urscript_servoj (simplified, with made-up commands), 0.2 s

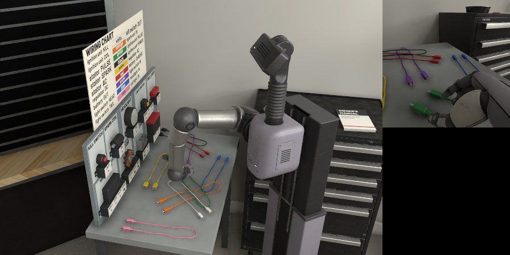R joints 111 -6 -13 114 137 45 50, 277 -357 42, 8 -72 -68, -99 -11 0, 17, tips 12 19 104, 12 60 106, 5 37 63, -9 34 55. Torso joints 789. Base. Camera 836 1043 1122, -35 -80 -49, -91 40 -1
servoj([1.9440, -0.0981, -0.2300, 1.9922, 2.3850, 0.7848, 0.8716])
rq_move(201)
set_thumb([0.012, 0.019, 0.104])
set_index([0.012, 0.060, 0.106])
set_middle([0.005, 0.037, 0.063])
set_ring([-0.009, 0.034, 0.055])
set_torso([0.789])
set_base([0.000, 0.000, 0.0000])

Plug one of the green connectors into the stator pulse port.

servoj([1.9340, -0.0848, -0.2263, 1.9807, 2.3681, 0.7895, 0.8846])
rq_move(203)
set_thumb([0.013, 0.018, 0.104])
set_index([0.012, 0.059, 0.105])
set_base([0.000, 0.000, 0.0003])
